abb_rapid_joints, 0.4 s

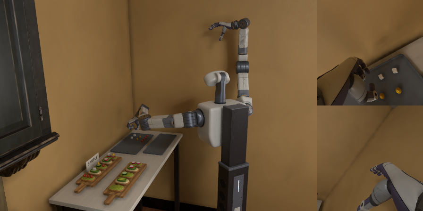R joints 148 19 -29 46 67 -102 11, 377 -178 867, 58 37 -73, 63 36 69, 96, tips 15 -12 123, 21 106 124, 4 106 125, -13 107 122, -28 104 102. L joints 75 39 -70 63 39 -86 78, 713 400 84, -1 -1 -100, -56 -83 1, 16, tips 17 -25 107, 17 -68 108, 6 -43 74, -10 -41 66, -22 -39 60. Torso joints 693. Base. Camera -1402 1080 871, 89 -39 -25, -41 -91 -2
T_ROB_R: MoveAbsJ [147.8,18.9,-29.2,46.2,67.3,-102.1,10.7], vmax, fine, tool0;
T_ROB_R: g_MoveTo 96.0;
T_ROB_R: Set_thumb [14.9,-12.0,123.1];
T_ROB_R: Set_index [21.1,105.6,124.2];
T_ROB_R: Set_middle [3.9,106.3,125.3];
T_ROB_R: Set_ring [-12.5,106.7,121.6];
T_ROB_R: Set_little [-28.1,104.4,102.2];
T_ROB_L: MoveAbsJ [74.7,38.7,-70.3,62.9,39.1,-85.5,78.0], vmax, fine, tool0;
T_ROB_L: g_MoveTo 15.8;
T_ROB_L: Set_thumb [17.3,-25.0,106.7];
T_ROB_L: Set_index [17.4,-68.0,107.7];
T_ROB_L: Set_middle [6.3,-43.5,74.0];
T_ROB_L: Set_ring [-9.5,-40.6,66.0];
T_ROB_L: Set_little [-21.6,-39.4,59.7];
Set_torso [693.0];
Set_base [0.0,0.0,0.0];

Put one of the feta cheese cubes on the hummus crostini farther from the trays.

T_ROB_R: MoveAbsJ [147.9,18.8,-29.2,46.1,67.4,-102.2,10.7], vmax, fine, tool0;
T_ROB_L: MoveAbsJ [73.0,34.4,-72.4,51.9,38.3,-76.9,76.8], vmax, fine, tool0;
T_ROB_L: g_MoveTo 15.9;
T_ROB_L: Set_thumb [17.4,-25.2,106.6];
T_ROB_L: Set_index [17.3,-68.1,107.7];
T_ROB_L: Set_middle [6.6,-43.6,73.4];
T_ROB_L: Set_little [-21.3,-39.5,59.1];
